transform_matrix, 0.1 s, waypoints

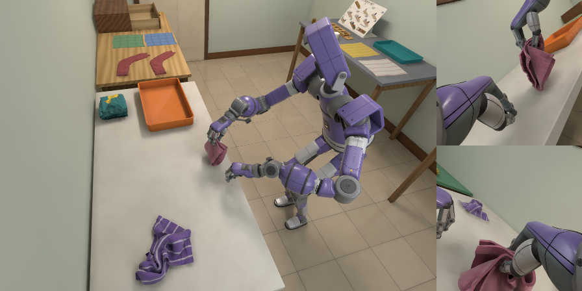R 654 -36 123, 35 16 -92, 85 36 38, 3, tips 18 33 126, 22 52 126, 3 50 125, -12 43 120. L 618 137 53, 36 -21 -91, -79 46 -42, 0, tips 13 -43 123, 22 -51 126, 3 -50 126, -13 -51 122. Base. Camera 940 838 1034, -23 -66 -71, -96 28 5
right matrix: -0.398 0.848 0.349 0.654 0.917 0.364 0.162 -0.036 0.010 0.384 -0.923 0.123; gripper: 0.003; thumb: 0.018 0.033 0.126; index: 0.022 0.052 0.126; middle: 0.003 0.050 0.125; ring: -0.012 0.043 0.120
left matrix: -0.501 -0.786 0.362 0.618 -0.865 0.456 -0.207 0.137 -0.002 -0.417 -0.909 0.053; gripper: 0.000; thumb: 0.013 -0.043 0.123; index: 0.022 -0.051 0.126; middle: 0.003 -0.050 0.126; ring: -0.013 -0.051 0.122
base: 0.000 0.000 0.000

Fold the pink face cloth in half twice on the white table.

right matrix: -0.371 0.874 0.314 0.644 0.929 0.347 0.130 -0.038 0.005 0.340 -0.940 0.116; gripper: 0.000; thumb: 0.019 0.072 0.107; index: 0.019 0.031 0.115; middle: 0.005 0.042 0.120; ring: -0.011 0.043 0.120
left matrix: -0.503 -0.790 0.350 0.617 -0.864 0.461 -0.202 0.137 -0.001 -0.404 -0.915 0.053; thumb: 0.014 -0.045 0.122; index: 0.022 -0.050 0.126; middle: 0.004 -0.049 0.125
